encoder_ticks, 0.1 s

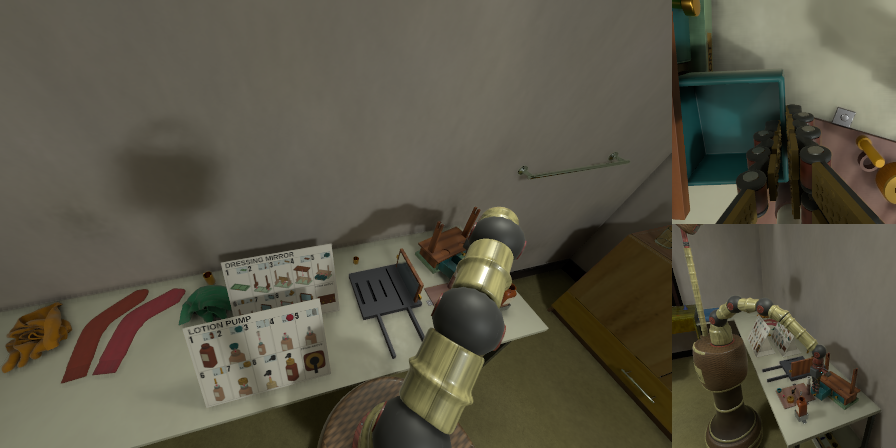R joints 68 56 21 51 0 52 -159, 317 -719 85, 1 0 -100, -100 0 -1, 4. Torso joints 318. Base. Head -33 43. Camera 45 135 1016, 61 -40 -69, -55 -84 0
2826,2684,2284,2626,2051,2638,242,4,318,0,0,2048,1670,2536

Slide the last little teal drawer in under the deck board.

2822,2690,2280,2620,2053,2642,245,0,318,0,0,2048,1671,2537
